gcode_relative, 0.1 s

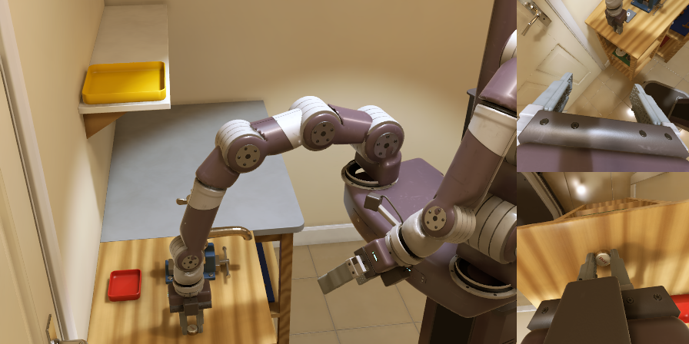R 497 -228 796, -1 0 -100, 97 -26 0, 26. L 321 118 1150, 46 -49 -74, -89 -29 -36, 94. Base. Camera 809 804 1871, -36 -77 -52, -91 42 0

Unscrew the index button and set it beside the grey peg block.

T1 G91 G1 X0.0 Y0.0 Z0.0 A0.0 B0.0 C0.0 S0.0
